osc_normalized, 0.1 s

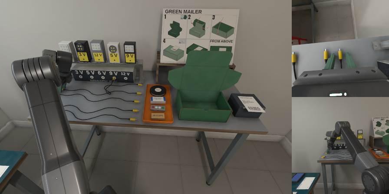R 780 -232 15, 33 27 -90, 62 -78 0, 34. Base. Head -47 39. Camera -109 -64 536, 53 -57 -63, -73 -68 0

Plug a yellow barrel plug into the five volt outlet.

[0.000, 0.000, 0.000, 0.000, 0.000, 0.000, 1.00, 0.000, 0.000, 0.000, 0.000, 0.000]
